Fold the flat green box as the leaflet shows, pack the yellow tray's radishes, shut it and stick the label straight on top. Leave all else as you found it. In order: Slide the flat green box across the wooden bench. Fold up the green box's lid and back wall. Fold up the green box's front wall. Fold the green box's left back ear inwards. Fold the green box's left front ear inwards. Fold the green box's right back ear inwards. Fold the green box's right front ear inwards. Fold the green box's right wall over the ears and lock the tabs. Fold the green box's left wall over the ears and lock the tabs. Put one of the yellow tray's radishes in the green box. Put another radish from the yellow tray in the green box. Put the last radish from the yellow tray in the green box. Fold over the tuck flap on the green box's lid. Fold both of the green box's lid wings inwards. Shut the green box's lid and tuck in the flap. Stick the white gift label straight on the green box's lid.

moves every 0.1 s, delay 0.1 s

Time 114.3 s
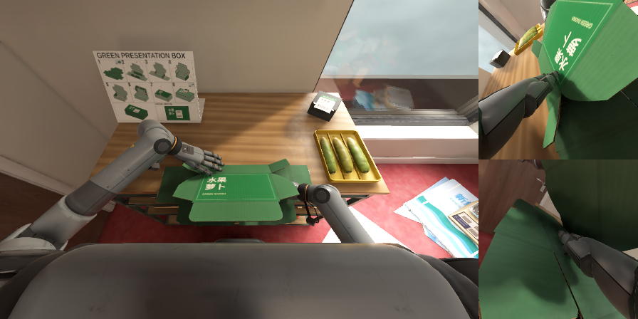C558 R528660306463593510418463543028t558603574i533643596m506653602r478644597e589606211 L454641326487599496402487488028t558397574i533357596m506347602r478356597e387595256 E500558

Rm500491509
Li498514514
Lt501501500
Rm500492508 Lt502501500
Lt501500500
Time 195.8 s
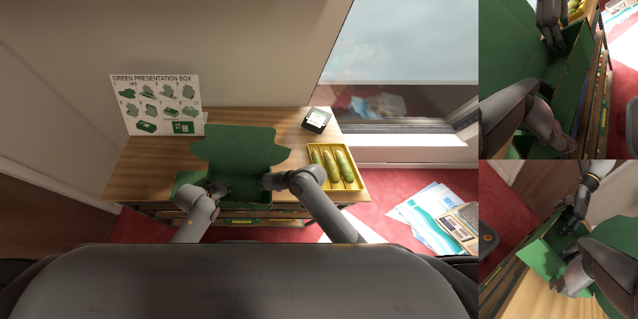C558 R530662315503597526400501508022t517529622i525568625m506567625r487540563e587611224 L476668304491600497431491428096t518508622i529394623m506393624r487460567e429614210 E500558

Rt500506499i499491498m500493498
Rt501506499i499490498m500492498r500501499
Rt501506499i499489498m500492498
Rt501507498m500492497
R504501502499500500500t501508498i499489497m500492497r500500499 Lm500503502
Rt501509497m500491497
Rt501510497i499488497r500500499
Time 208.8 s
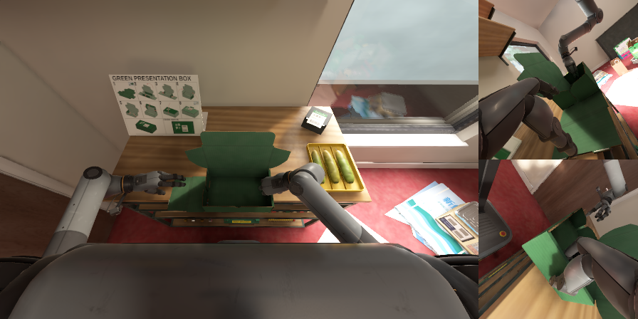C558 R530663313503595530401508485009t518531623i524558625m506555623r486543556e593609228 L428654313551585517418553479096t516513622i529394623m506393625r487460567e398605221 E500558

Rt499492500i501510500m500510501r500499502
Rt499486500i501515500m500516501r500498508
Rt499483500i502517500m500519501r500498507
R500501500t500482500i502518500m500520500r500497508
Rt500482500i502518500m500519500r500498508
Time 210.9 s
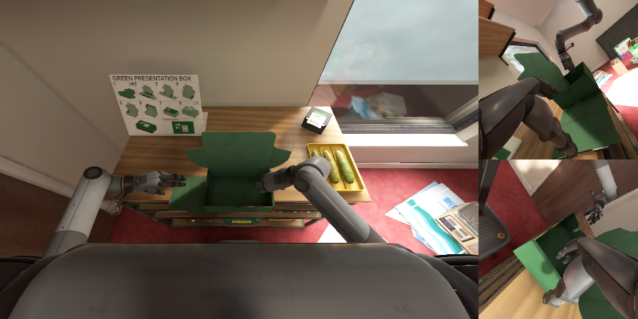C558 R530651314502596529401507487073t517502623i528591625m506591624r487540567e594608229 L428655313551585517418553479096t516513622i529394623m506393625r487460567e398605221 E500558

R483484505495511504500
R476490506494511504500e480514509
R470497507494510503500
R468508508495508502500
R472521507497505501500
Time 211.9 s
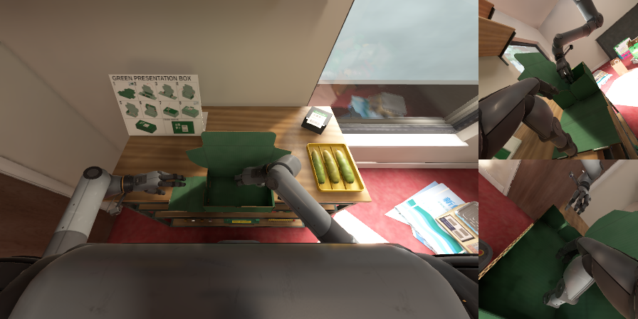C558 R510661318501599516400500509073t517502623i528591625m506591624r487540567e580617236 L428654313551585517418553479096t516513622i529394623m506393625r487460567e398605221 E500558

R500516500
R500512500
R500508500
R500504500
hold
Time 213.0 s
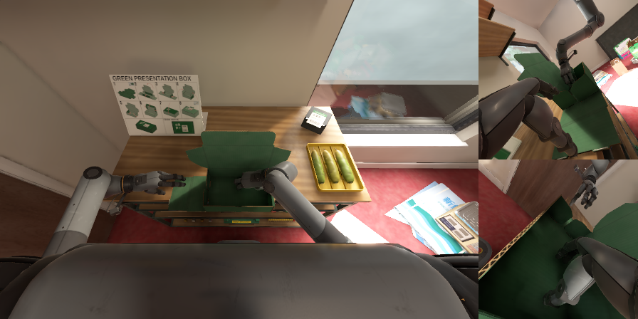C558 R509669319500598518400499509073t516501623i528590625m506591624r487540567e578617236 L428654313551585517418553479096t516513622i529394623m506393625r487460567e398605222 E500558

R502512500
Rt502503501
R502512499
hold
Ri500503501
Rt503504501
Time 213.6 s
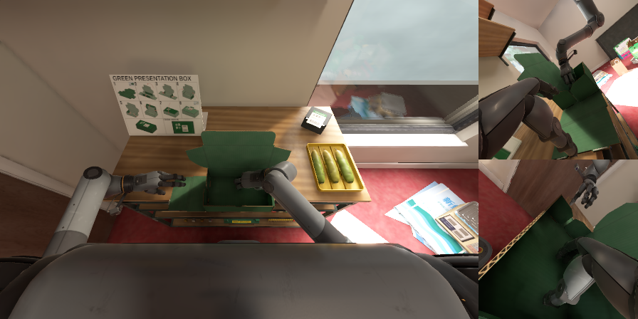C558 R510669319501598518400500509074t516501623i528590624m506591624r487540567e578617236 L428654313551584517418553479096t516513622i529394623m506393625r487460567e398605222 E500558

L500500501t500497501i500502501m500503500
L499500497500499498500t500492502i499508501m500508500
L497500491501498495500t500488502i499511501m500512500
L495500482502496490500t500489501i499512500m500512500
Ri500504500 L494500475503494486500t500488500i499512500m500512500
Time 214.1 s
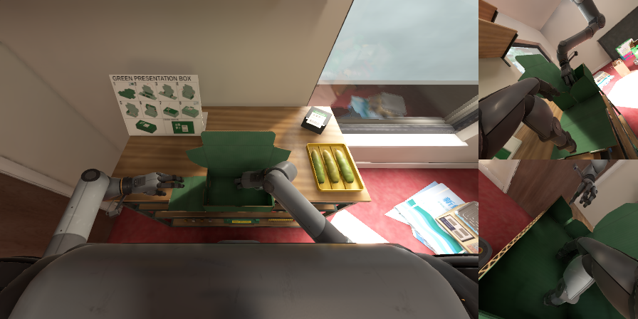C558 R509668319501598518400499509073t516501624i528590625m506591624r487540567e578617236 L427654310555582519421558478083t517503624i528404625m506403625r487460567e400605217 E500558

Rt503504500 L494503471503493485500t500490500i499511500m500512500
L494507471504494485500t500491500i499505500m500505500
L494519474504495486500t500496500i500503500m500504500
L496530480503496488500t500497500i500502500
Rt504504501i500504499 L499536491502498492500t501488499i499507500m500507499r500500498
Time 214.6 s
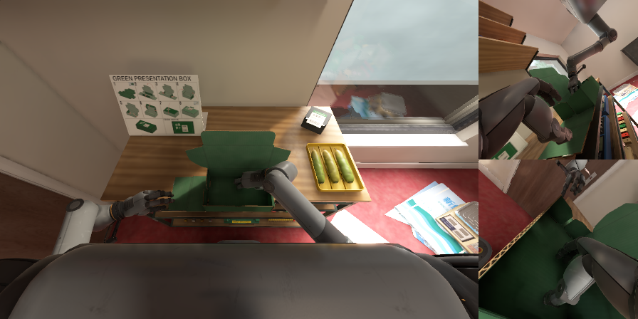C558 R510668319501598518400499509073t516502623i528591625m506591624r487540567e578617236 L425657296570565531440576475060t517491624i527415625m506414625r487460567e408607209 E500558

L503535503501499495500t500500499i500501500m500501500r500501500
L508525515t500502500r500500501
L511512523r500500501
L510497524
Rt504505501 L509484519
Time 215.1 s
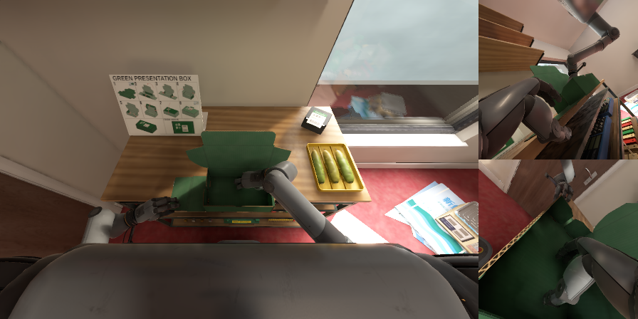C558 R510669319501598518400500509073t516502624i528591624m506591624r487540567e578617236 L428671299575557534448582476057t517490624i527417625m506417625r487460567e412613220 E500558

L508470512500502500500e496494490
R501513499 L509459506500504500500e493491485
L514454504500508500500e492491487
L521453503500511500500e491493493
L529456504499514501500
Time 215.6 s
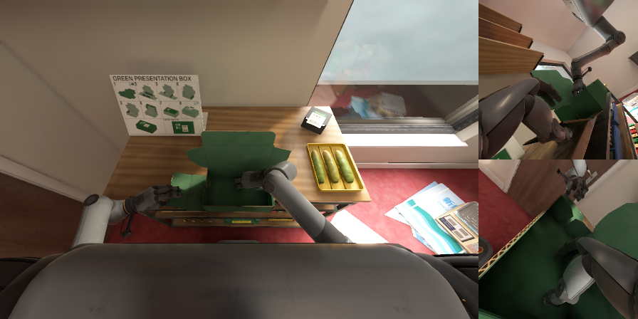C558 R510669319501598518400500509073t517502624i528591624m506591624r487540567e578617237 L433654304576558529446582479058t517491624i527417625m506416625r487460567e409610215 E500558

L535461504499515502500t500498500
L541468504499515503500
L546475504499514504500t499497499
Ri500504500 L548483504500512505500
Rt504505500 L546491503500509507500t499496500
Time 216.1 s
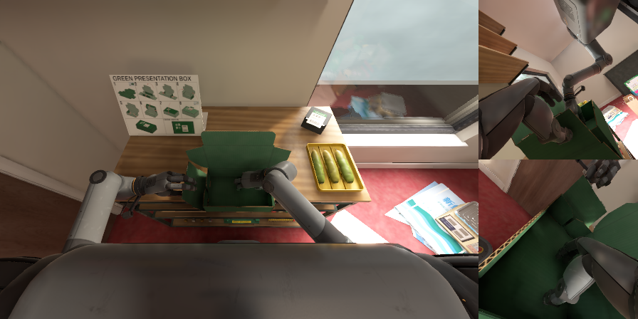C558 R510669319501598518400500509073t517502624i528591624m506591624r487540567e578617236 L454634304578562507438578493058t517492624i527417625m506416625r487460567e405609218 E500558

L542499503500505508500t500497500
R501512499 L538505503500503509500
L532511503500501509500
L527517502500500509500
Ri500504500 L523522502500500508500t500496500
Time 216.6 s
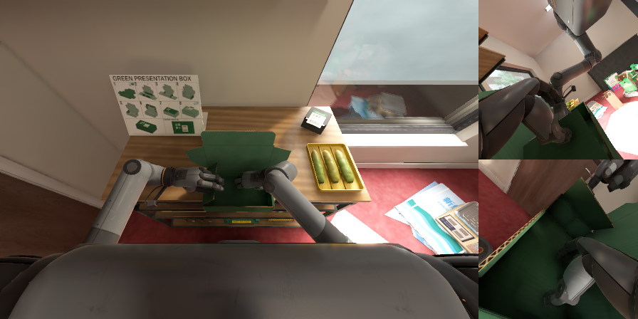C558 R510669319501598518400499509073t517502623i528591625m506591624r487540567e578617236 L475635304567574499426567500058t517491623i527417625m506416625r487460567e405611224 E500558

L518525502500499508500
L511526502500499507500
L506525502500500506500
Rt505505501 L502524502500500506500t500501501
L499523502500499506500t500502501
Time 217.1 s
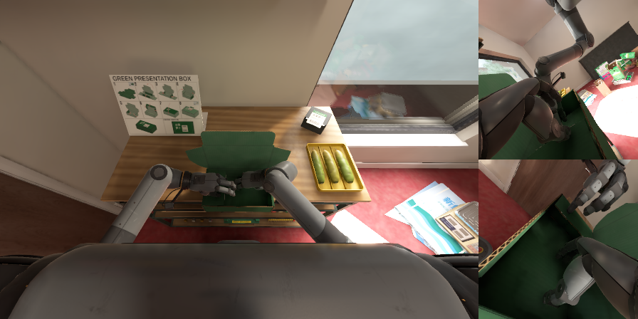C558 R510669319501598518400499509073t517502623i528592625m506591624r487540567e578617236 L483649304555583499417555501053t517486623i527417625m506416625r487460567e407612228 E500558

Ri500503500 L498518502500500505500t500503501
L499512501500500503500t500504500
L499506502t500505500
Rt504505501 L499503502t500505500
Lt500505500
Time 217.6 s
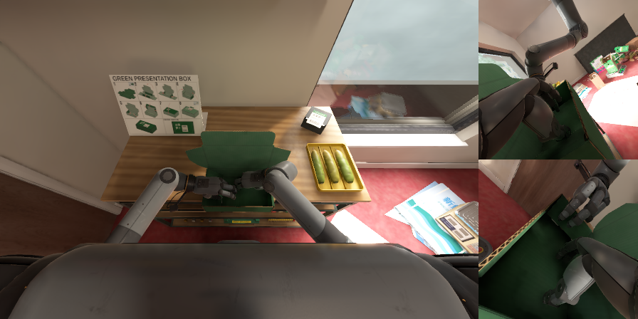C558 R510669319501598518400499509073t517502623i528592625m506591624r487540567e578617236 L483655304550587500413550500054t517487624i527417625m506416625r487460567e407612228 E500558

Lt500506500
Rt504504501 L499500501t500506499
L499496501500500499500t500506499
L499491502500500497500t500506499
Ri500503500 L496482502499500494500
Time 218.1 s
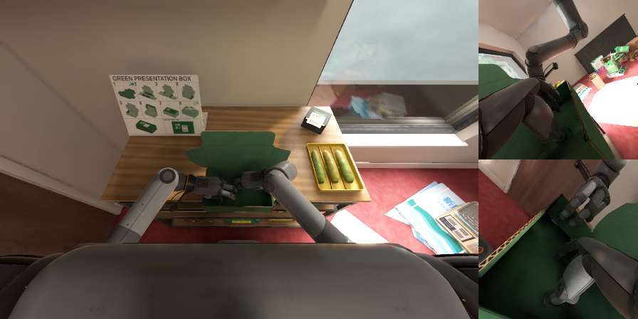C558 R510669319501598518400500509073t517502624i528591625m506591624r487540567e578617236 L483654304551586500414551500056t517490623i527417625m506416625r487460567e407612227 E500558

L492475501499500492500
L483473501500501491500t500503500
L473474501500501490500
Ri500503499 L464479502499500490500
L458486502499500491500t500500501
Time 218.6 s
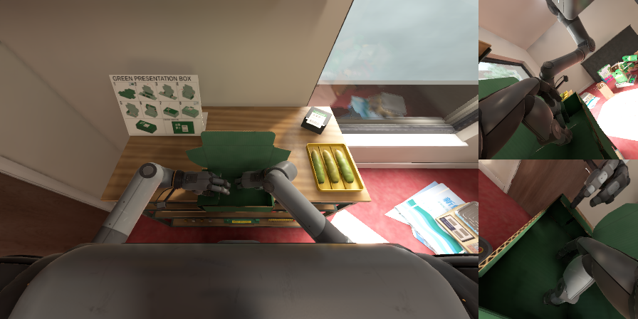C558 R510669319501598518400499509073t517502624i528591625m506591624r487540567e578617236 L474640304563577500423563500060t517494623i527417625m506416625r487460567e403609224 E500558

L455492504499500493500t500499501
L453497507500501494500t500498501
L453502511500501496500t500498500
L454506516499500498500t500498500
L460514518t500498500
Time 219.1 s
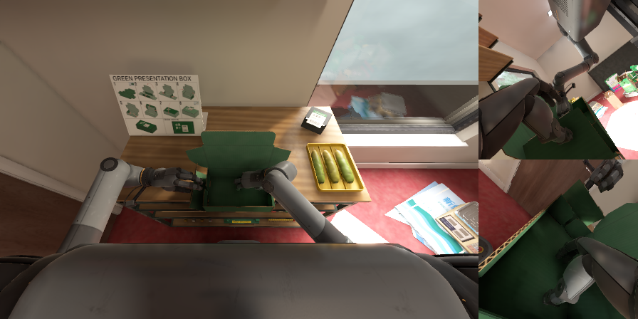C558 R510669319501598518400500509073t517502624i528591624m506591624r487540567e578617236 L450637308571570500430571500059t517492624i527417625m506416625r487460567e399607227 E500558

L468520518500500501500
L484524516500501503500
L501524513500500505500
L517518509500500505500
Ri500503500 L526509506
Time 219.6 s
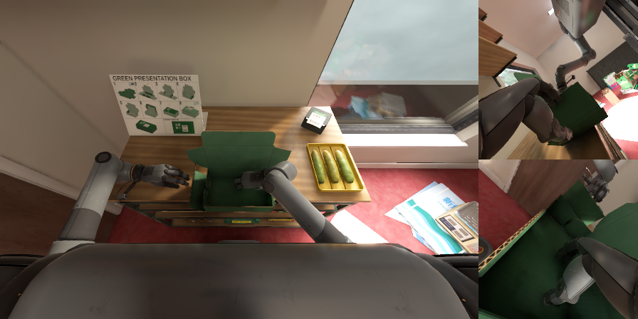C558 R510669319501598518400500509073t517502624i528591624m506591624r487540567e578617236 L441648315569573500427569500057t517491624i527417625m506416625r487460567e399609236 E500558

Rt505505500 L531503504500500502500
L531502502
L529503501
L527505501
L524506501
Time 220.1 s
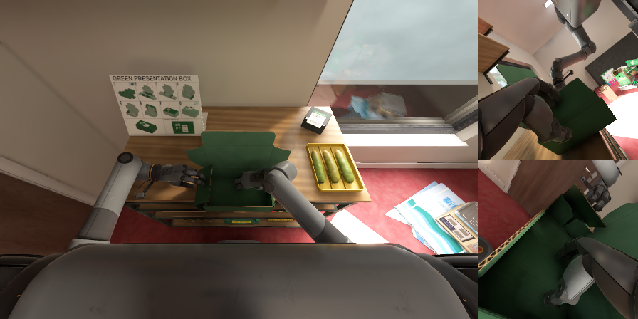C558 R510669319501598518400500509073t517502623i528592624m506591624r487540567e578617236 L456650316567574499426567501057t517490624i527417625m506417625r487460567e404612236 E500558

L521507501
Ri500502501 L515506502
L510504502
L505502502i500501500m500501500
Rt504505501 Lt500496500i500503500m500503500r500500499
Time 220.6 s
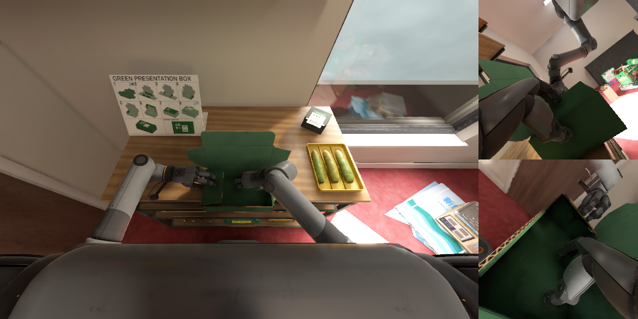C558 R510669319500598518400499509073t517502623i528591625m506591624r487540567e578617236 L465652316567575499425567501058t517491624i527417625m506416625r487460567e407613236 E500558

Lt500494500r500500497
Ri500503499 Li500503500m500504500
Lt500493499i500503500m500504499r500500497
Lr500500497
L502502501501500504500t500493499i500503499m500503499
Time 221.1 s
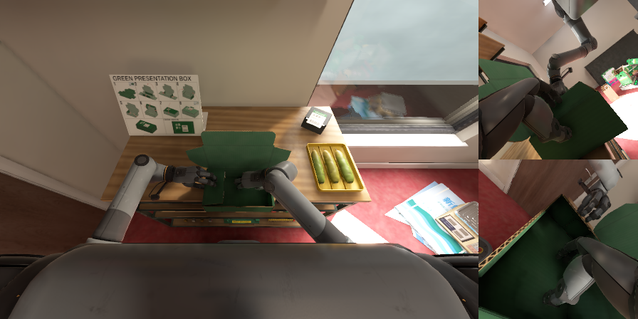C558 R510669319501598518400499509073t517502623i528591625m506591624r487540567e578617236 L465652316567575499425567501053t517489624i527421625m506419625r487460564e407613236 E500558

L505505500503499511500t500493500i500503500m500504500r500499499e492495495
L506507500505499516500t500493500i500503500r500499501
L506508499506499517500
L506510499505499518500r500500501
L505511500505498518500
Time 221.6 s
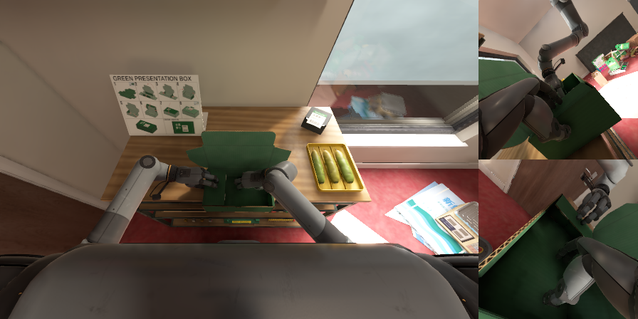C558 R510669319501598518400499509073t517502623i528591625m506591624r487540567e578617237 L466655315547588506412546504044t517485623i526424624m506424624r487459563e403610233 E500558

Rt504506501 L504511500506498518500
L503510500506498518500
L502510501505497518500t501494500i500503500m500503500
L501510501505496518500
L501509501506496518500i500504500m500503500
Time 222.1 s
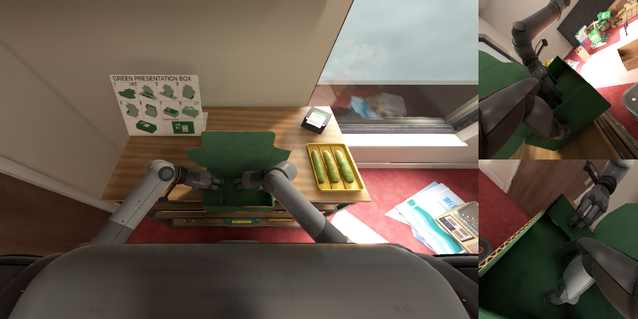C558 R510669319501598518400500509073t517502624i528591625m506591624r487540567e578617237 L466660315514598517401514503040t517482624i526425624m506425624r487459563e401609232 E500558

L500508501506496518500t500495500i500504500m500503500e508505496
L499507502505497514500t500495499i500504500
L497505502503498507500t500495499i500504500m500503500
L496504502t500494499i500504500m500503500
L495504502t500493499i500505499m500504499
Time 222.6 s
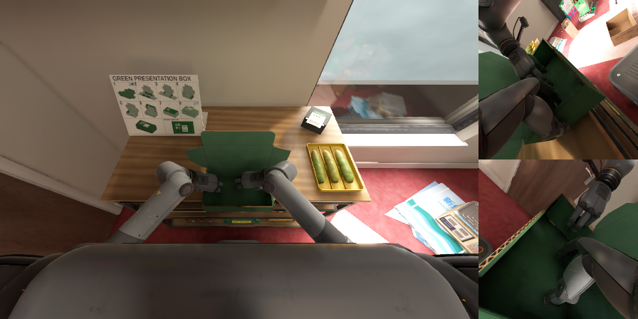C558 R510669319501598518400500509073t517502624i528592625m506591624r487540567e578617237 L465662315492596525400492498032t517478623i526429624m506430624r487459563e403610230 E500558

L495503502500500500500t501493499i500506499m500504499
L496502502500501498500t501493499i500507499m500504499r500500499
L497501502500501497500t501493499i499508499m500504499
Ri500502500 L498501501500501496500t501492499i499508499m500505499
L498501501500501496500t501491498i499508498m500505499r500500499
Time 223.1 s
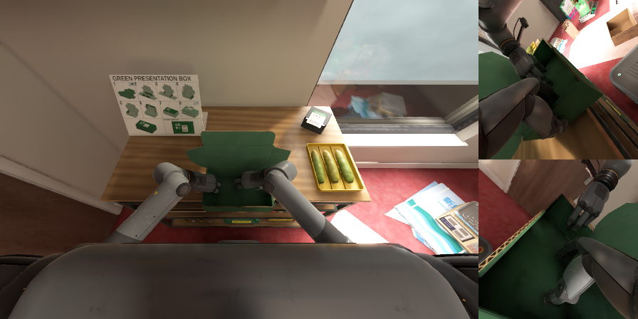C558 R510669319501598518400500509073t517502624i528592625m506591624r487540567e578617236 L464663315494596526400494499022t517472622i525433624m506434623r487459562e402609229 E500558

L498501501500501496500t501490498i499508498m500505499
Rt504505500 Lt501489497i499510497m500506498
L499501501499500499500t501488497m500507498r500500499
Ri500502500 Lt501487497i499511497m500507498
Rt504505501 Lt502486496i499511497m500507498
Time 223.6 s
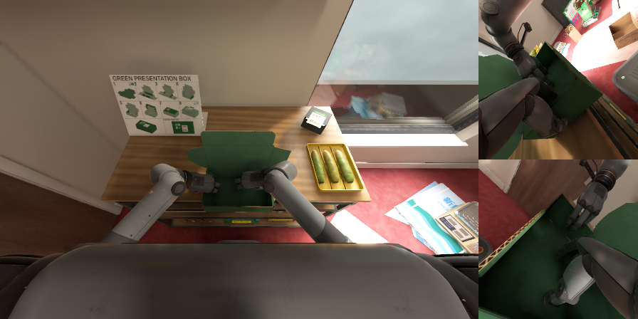C558 R510669319501598518400499509073t517502623i528592625m506591624r487540567e578617236 L463663315500597526400499500018t517471622i525435624m506436623r487459561e400609228 E500558

Lt502484495i499511497m500508497
hold
Ri500501500 Lt502482495i499512497m500509497r500499499
Lt502481494i499513496
Lt502480494i499514496m500510496r500499499
Lt503478493m500511496r500500499
hold
Lt503477492i499515495m500512495r500500499
Lt503476491
Lt503475490i499516494
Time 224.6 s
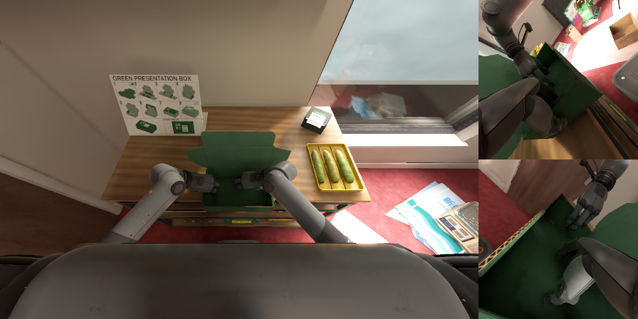C558 R510669319501598518400500509073t517502624i528591625m506591624r487540567e578617236 L464662315500597526400500500017t516470623i525436625m506437624r487458559e401609228 E500558

Lt504474490m500513494r500500499
hold
Lt504472490i499517494m500514494r500499499
Lt504471489r500499499
hold
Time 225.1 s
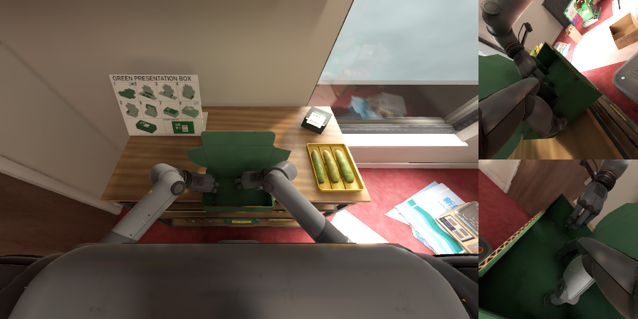C558 R510669319501598518400500509073t517502624i528591625m506591624r487540567e578617236 L463663315500597526400500500015t517469623i525437624m506438624r486457557e401609228 E500558

hold
Ri500502501
hold
hold
Rt504506501
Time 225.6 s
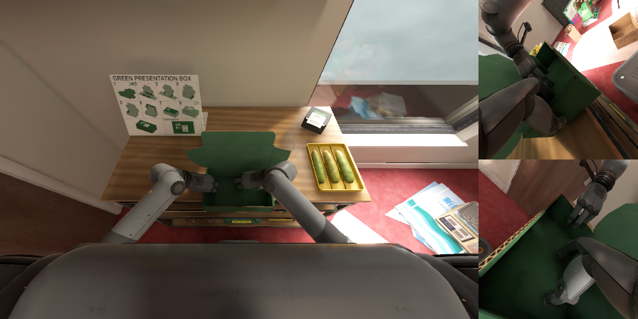C558 R510668319501598518400499509073t517502624i528591626m506591624r487540567e578617236 L463663315499597526400499500008t516467622i525442623m506442622r486457557e400608228 E500558

Ri500503499
Rt502505500i500504499m500499500
Rt501508500i500501500m500497500r500500498
Rt501513500i500498500m500495500r500500497 L501501501
Rt501510501m500497500r500500497 Lt504474489i499510496m500508496
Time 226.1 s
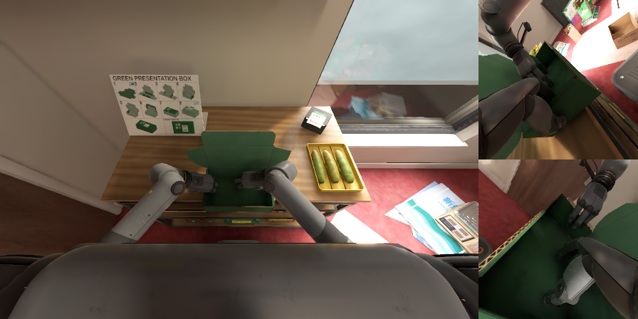C558 R510669319501598518400499509073t517502623i528591625m506590624r487540566e578617236 L463663315499597526400499500007t517467622i524442623m506443622r486457557e401608228 E500558

Rt501507501i500498500m500499500r500500497
Rt501505501i500498500m500502500r500500497
Rt501504500i500499500r500500497
Rt501504500m500503500r500501499
Rt501503500i500501500
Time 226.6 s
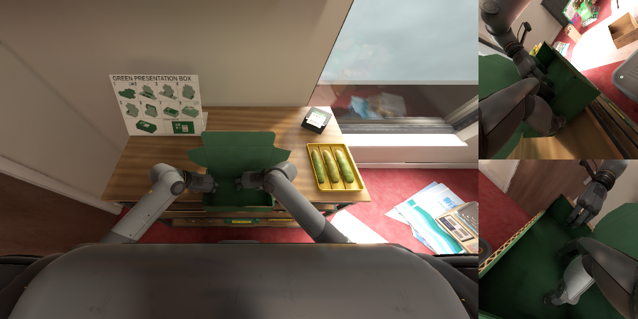C558 R510669319501598518400499509073t516501623i528590624m506589624r487541561e578617236 L463663315499597526400499500007t517466622i524442623m506443622r486456557e400608228 E500558

Rr500500502
hold
Rr500499503
Rt501502500 Lt503475489
Rm500501500 L502502502t503477491i500508497m500507497
Rt501502501r500500501 L502508502t502483494i500505498m500504498r500501500
L501514501t502487496i500503499m500502499
R502513500r500500501 L501516501t502488496i500502499m500501499
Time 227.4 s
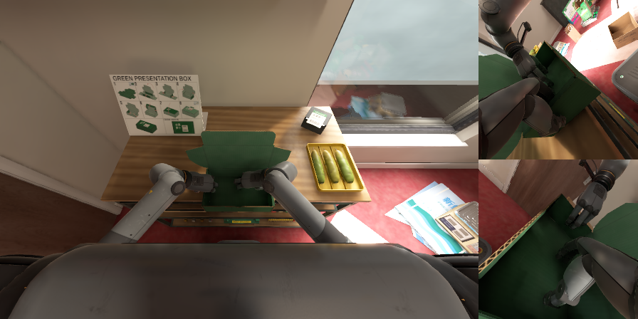C558 R510669319501598518400499510074t516501623i528591624m506591624r487540564e578617236 L463663315499596526400499500007t517467622i524443623m506443622r486456556e401608229 E500558

R502513500 L500516501498500499500t501490497i500501500m500500499
L500517501498500500500t501491497m500499500
L500517501498500501500t501491498i500499500
R502514500 L499516500497500501500t501492498m500498501
L499516500497500502500
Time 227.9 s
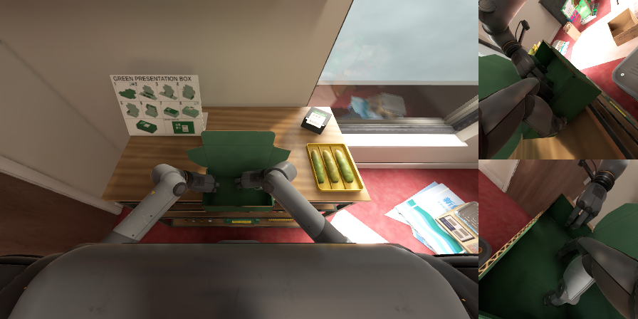C558 R509669320501598518400499510073t515501623i528591624m506591624r487540565e578617237 L463664316497596528400497501010t517469622i524443623m506442622r486457554e401609230 E500558

L499517500497499502500t501492498i500499500
L499517500497499502500
L499517500
L499517500496500500500
Lt500493498
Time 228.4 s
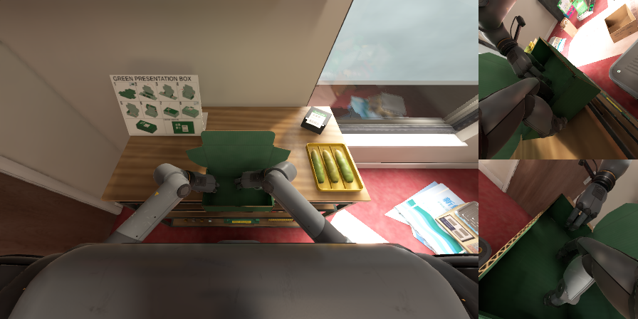C558 R509669320501598518400499510073t515501623i528591624m506591624r487540565e578617237 L463664317493596529400492500011t517469622i525441623m506441622r486458553e401609230 E500558

hold
L500502504499500500500r500499504
hold
L500503504t501492498i500501500
Lt500492498
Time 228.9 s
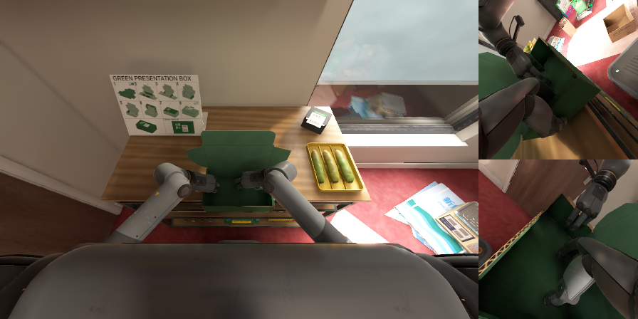C558 R510669319501598518400499510074t516501623i528590624m506591624r487540565e578617236 L463664316492596528400491501011t517469622i525441623m506441622r486457555e401609230 E500558

Lt500492499m500501500
L500504503
L499508501498499498500
L499510500496499497500t500491498i500502500m500501500
hold
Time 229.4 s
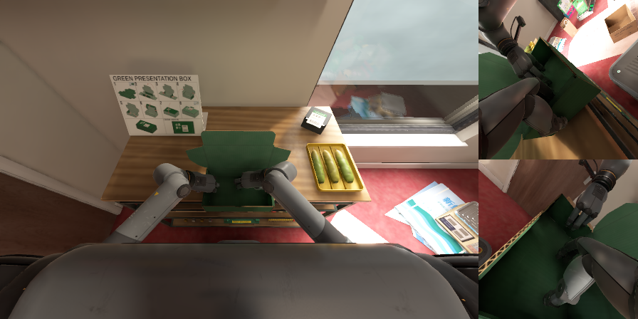C558 R509669319501598518400499510073t515501623i528591624m506591624r487540565e578617237 L463664316493596528400493500010t517469623i525442623m506442622r486457555e401609230 E500558

hold
L498511501
hold
L498510501498500498500t501486496i500503499m500503499
L498509501498500495500t503475491i499508497m500507497r500501503
L498508501498500492500t504469486i499511495m500510495
Lr500500502
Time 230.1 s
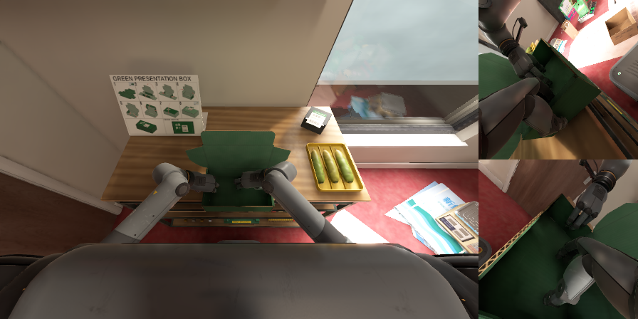C558 R509669319501598518400499510073t515501623i528591624m506591624r487540565e577617237 L463663316497596527400496501008t517469623i524445623m506445622r486457555e400609230 E500558

Lt504467486i499511496m500509496
hold
Lr500501500
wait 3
L498511501t503471489i499508497m500507497
L499517501t503476492i500505498m500504498
